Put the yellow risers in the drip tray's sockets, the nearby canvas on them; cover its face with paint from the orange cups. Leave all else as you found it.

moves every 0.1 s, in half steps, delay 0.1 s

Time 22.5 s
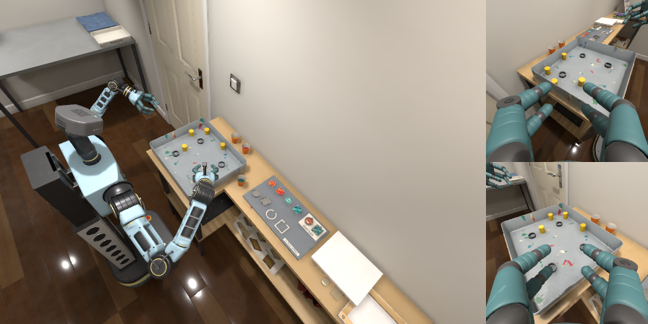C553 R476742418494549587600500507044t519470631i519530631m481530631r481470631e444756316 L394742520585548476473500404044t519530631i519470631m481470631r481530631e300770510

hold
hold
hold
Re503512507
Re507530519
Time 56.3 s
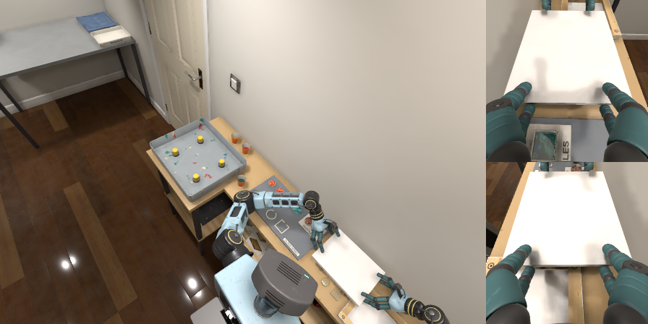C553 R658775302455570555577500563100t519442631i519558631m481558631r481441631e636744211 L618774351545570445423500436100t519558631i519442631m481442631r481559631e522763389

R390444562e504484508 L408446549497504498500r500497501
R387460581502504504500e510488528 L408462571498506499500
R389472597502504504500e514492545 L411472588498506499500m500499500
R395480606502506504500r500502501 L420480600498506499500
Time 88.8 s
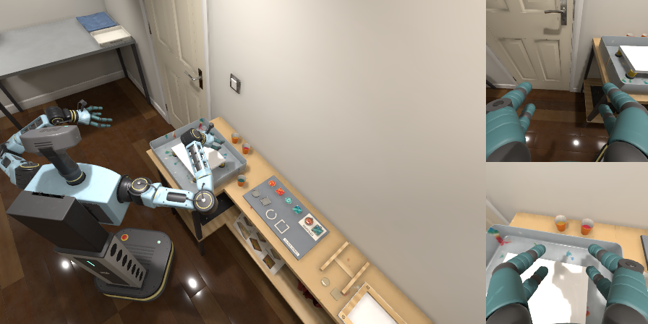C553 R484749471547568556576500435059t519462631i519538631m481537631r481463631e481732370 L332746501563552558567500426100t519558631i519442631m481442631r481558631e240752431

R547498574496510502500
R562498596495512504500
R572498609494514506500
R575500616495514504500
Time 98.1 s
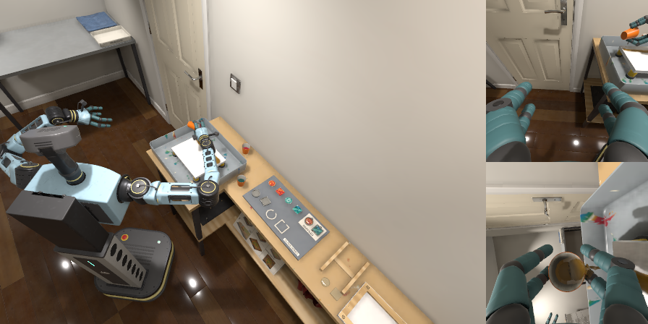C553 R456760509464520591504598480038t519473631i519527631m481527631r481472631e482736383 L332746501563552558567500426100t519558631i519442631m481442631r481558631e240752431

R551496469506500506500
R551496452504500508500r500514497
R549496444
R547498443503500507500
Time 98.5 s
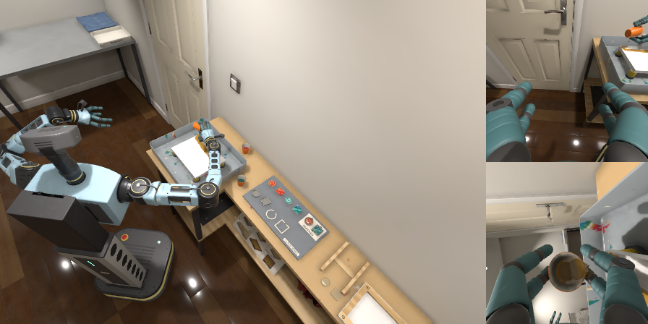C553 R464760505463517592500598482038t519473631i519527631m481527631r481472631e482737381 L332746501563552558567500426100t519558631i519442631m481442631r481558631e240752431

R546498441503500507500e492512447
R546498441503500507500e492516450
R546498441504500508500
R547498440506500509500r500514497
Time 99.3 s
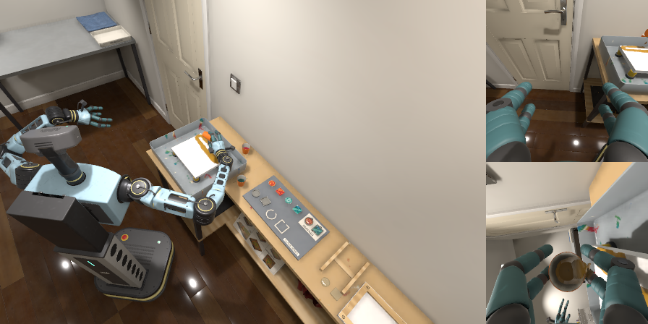C553 R479760487462509592491599487038t519473631i519527631m481527631r481473631e479740365 L332746501563552558567500426100t519558631i519442631m481442631r481558631e240752431

R545498443507500514500
R538500449507500514500
R536500456507500514500
R531500460507500512500
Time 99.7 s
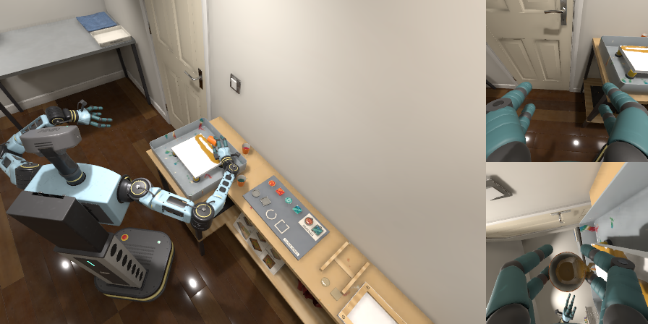C553 R486760479462503593484598490038t519473631i519527631m481527631r481473631e477742360 L332746501563552558567500426100t519558631i519442631m481442631r481558631e240752431

R532498461507500512500
R531498460507500512500m500487497
R530498462507500512500
R525498466
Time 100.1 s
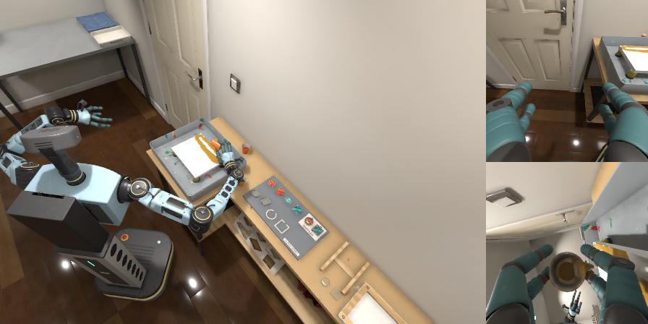C553 R492760473462497593477597494038t519473631i519527631m481527631r481473631e476743357 L332746501563552558567500426100t519558631i519442631m481442631r481558631e240752431

R521498471
R518498473m500487496r500515496
R515498477
hold
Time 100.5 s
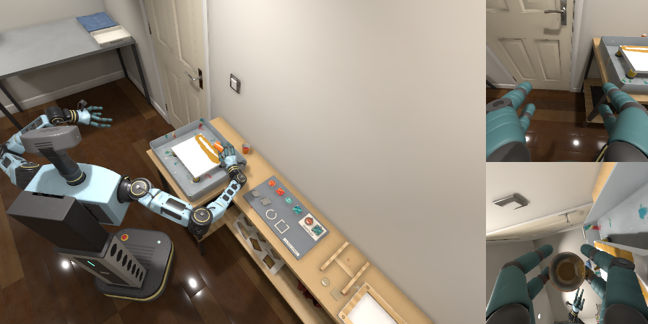C553 R495760468462495593475597495038t519473631i519527631m481527631r481473631e476744355 L332746501563552558567500426100t519558631i519442631m481442631r481558631e240752431

hold
Rm500486497
hold
hold
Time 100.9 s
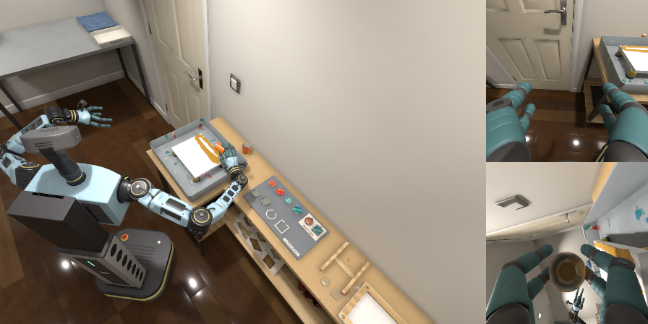C553 R496760467462495592475597495038t519473631i519527631m481527631r481473631e475744355 L332746501563552558567500426100t519558631i519442631m481442631r481558631e240752431

hold
hold
hold
hold
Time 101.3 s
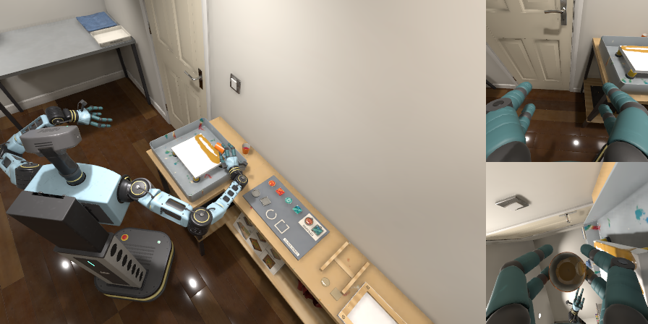C553 R496760467462495592475597495038t519473631i519527631m481527631r481473631e475744355 L332746501563552558567500426100t519558631i519442631m481442631r481558631e240752431

hold
hold
Rm500485497
hold
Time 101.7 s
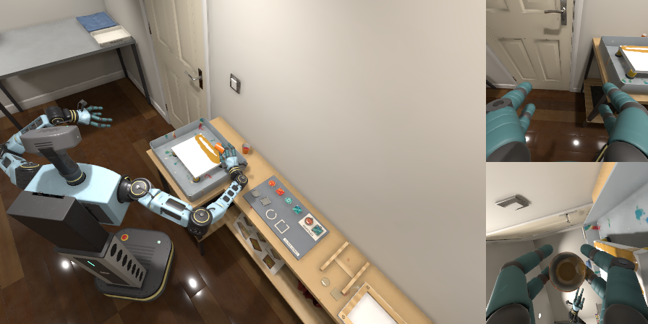C553 R496760467462495592475597495038t519473631i519527631m481527631r481473631e475744355 L332746501563552558567500426100t519558631i519442631m481442631r481558631e240752431

hold
hold
hold
hold
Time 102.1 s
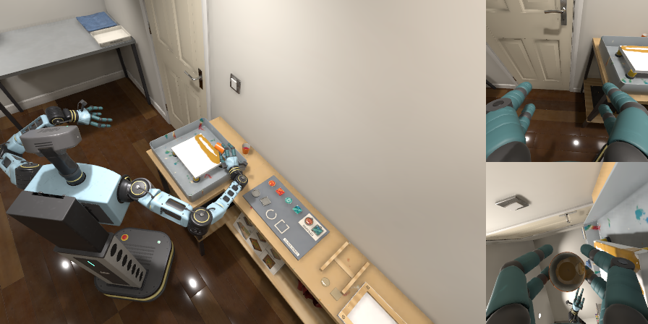C553 R496760467462495592475597495038t519473631i519527631m481527631r481473631e475744355 L332746501563552558567500426100t519558631i519442631m481442631r481558631e240752431

hold
hold
hold
hold
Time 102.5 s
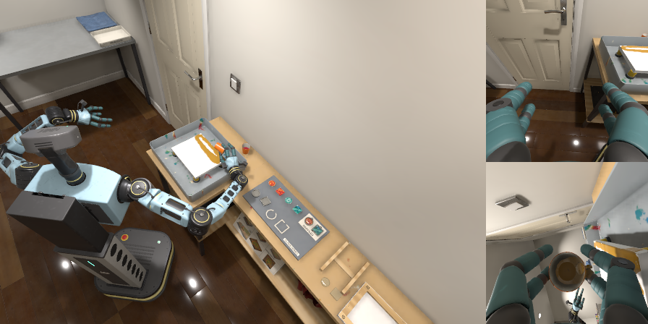C553 R496760467462495592475597495038t519473631i519527631m481527631r481473631e475744355 L332746501563552558567500426100t519558631i519442631m481442631r481558631e240752431

hold
hold
hold
hold
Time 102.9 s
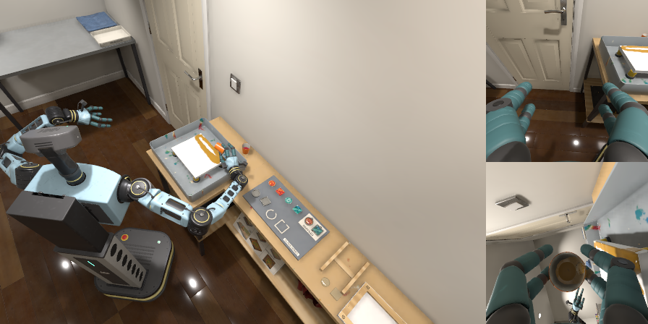C553 R496760467462495592475597495038t519473631i519527631m481527631r481473631e475744355 L332746501563552558567500426100t519558631i519442631m481442631r481558631e240752431

hold
Rm500485496
hold
R494496501498500496500m500484496
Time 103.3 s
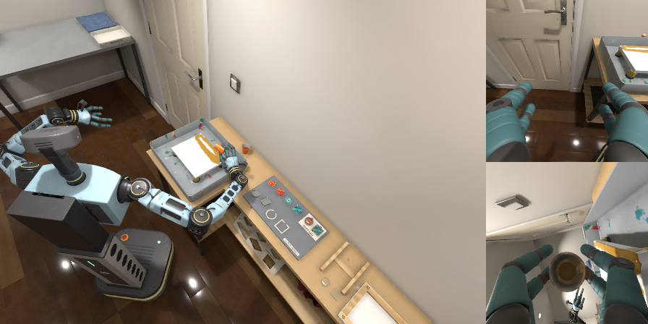C553 R496760467462495592475597495038t519473631i519527631m481527631r481473631e475744355 L332746501563552558567500426100t519558631i519442631m481442631r481558631e240752431

R489494505492498483500e498498496
R481492511483498465500e501480496
R470488521471498445500e502464497
R460482531463500428500
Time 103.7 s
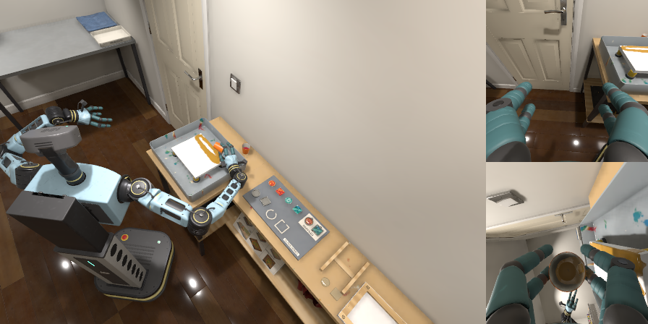C553 R495759468462501592482598492038t519473631i519527631m481527631r481473631e475743354 L332746501563552558567500426100t519558631i519442631m481442631r481558631e240752431

R447478544458500418500
R436472558457500412500
R419468576457498409500
R424468584459500416500
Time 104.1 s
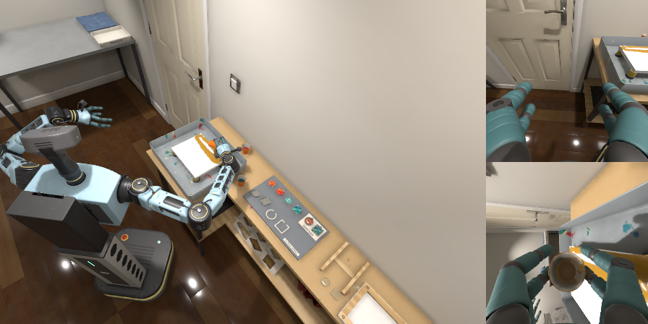C553 R488758474468536588522593470038t519473631i519527631m481527631r481473631e476733355 L332746501563552558567500426100t519558631i519442631m481442631r481558631e240752431

R460474576468504431500
R507482567475510447500
R547486564477514454500
R570490568473516454500
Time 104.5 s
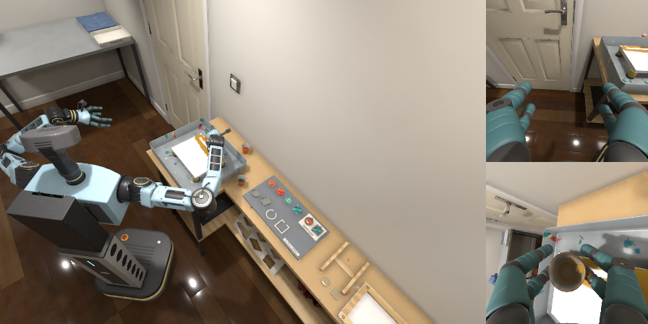C553 R481755487491564576557566451038t519473631i519527631m481527631r481473631e480726367 L331746501563552558567500426100t519558631i519442631m481442631r481558631e240752431

R582494573470520451500
R585496578468522450500e496568653
R585496578468522450500e479554656
R581500577467522448500e466532654
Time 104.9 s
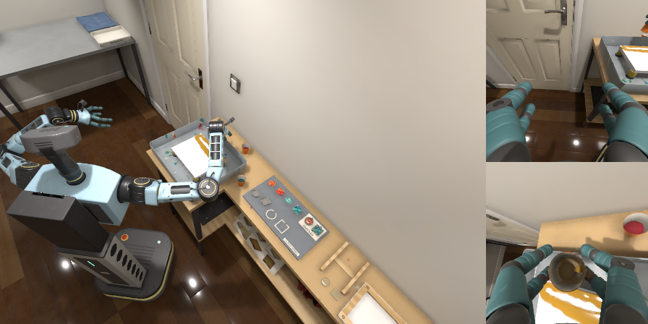C553 R495755499515575565565542437038t519473631i519527631m481527631r481473631e482736387 L332746501563552558567500426100t519558631i519442631m481442631r481558631e240752431

R579512576466520446500r500516496
R574532570468518450500
R559560556473516458500
R541578539480512468500
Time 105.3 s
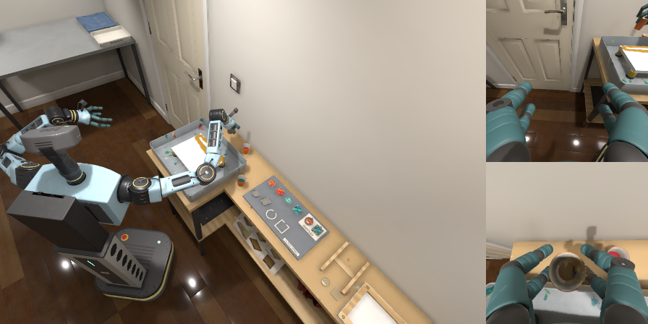C553 R508758511540578548565513425038t519473631i519527631m481527631r481473631e476740410 L332746501563552558567500426100t519558631i519442631m481442631r481558631e240752431

R525582521
R513576509
R506566502499500494500m500484496
R501560498
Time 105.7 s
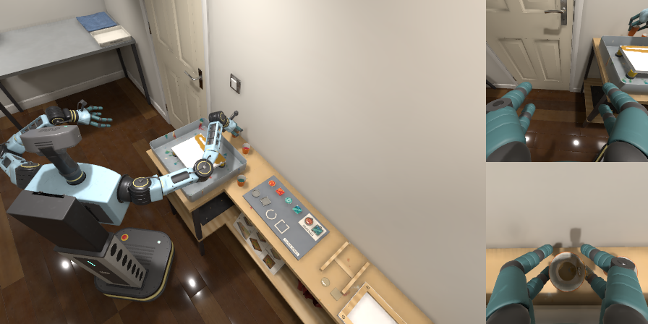C553 R512771515550576541563501422038t519473631i519527631m481527631r481473631e472743418 L332746501563552558567500426100t519558631i519442631m481442631r481558631e240752431

R499552497
R499544497
R499536497
R499526497
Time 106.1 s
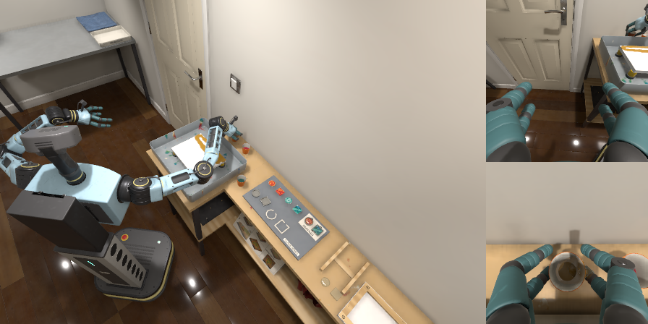C553 R512779515551576542563500422038t519473631i519527631m481527631r481473631e472746417 L332746501563552558567500426100t519558631i519442631m481442631r481558631e240752431

R499516497
R499510497t500491500i500510500m500494498r500506498
Rt500489500i500511500m500497498r500502498
Rm500499499r500500499
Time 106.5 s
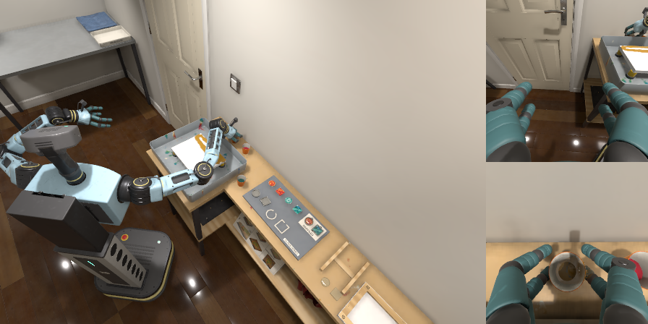C553 R512782515551576542563500422045t519469631i519530631m481528631r481472631e472747416 L332746501563552558567500426100t519558631i519442631m481442631r481558631e240752431

Rm500501499r500499499
Rm500502500r500498500
Rm500504500r500497500
Rm500505500r500496500
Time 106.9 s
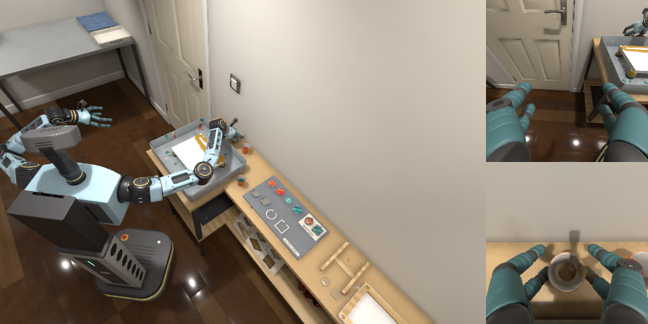C553 R513783515551576542563500422059t519462631i519537631m481529630r481470630e472747416 L332746501563552558567500426100t519558631i519442631m481442631r481558631e240752431

Rm500507501r500494501
Rm500506501r500494501
Rm500505501
Rm500503500r500497500
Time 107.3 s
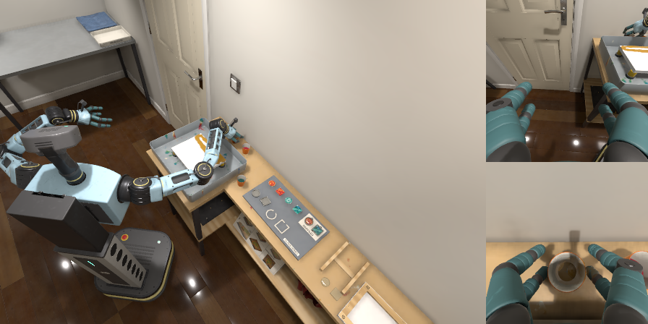C553 R513782515551576542563500422059t519462631i519538631m481536631r481464631e472747416 L332746501563552558567500426100t519558631i519442631m481442631r481558631e240752431

hold
hold
hold
hold
